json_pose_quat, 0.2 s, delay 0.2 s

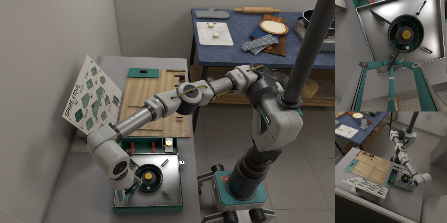R 646 197 107, -7 -8 -99, -67 74 -1, 0, tips 0 -8 199, 4 4 199, -4 4 199. Base. Camera 563 550 963, -9 -66 -75, -100 9 4
{"arm": {"position": [0.646, 0.197, 0.107], "rotation": [0.046, 0.358, -0.932, 0.023], "gripper": 0.000, "thumb": [0.000, -0.008, 0.199], "index": [0.004, 0.004, 0.199], "middle": [-0.004, 0.004, 0.199]}, "base": [0.000, 0.000, 0.000]}

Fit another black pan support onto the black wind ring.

{"arm": {"position": [0.644, 0.198, 0.107], "rotation": [0.053, 0.358, -0.932, 0.029], "gripper": 0.009, "thumb": [0.000, 0.007, 0.194], "index": [-0.011, -0.006, 0.192], "middle": [0.011, -0.006, 0.191]}}
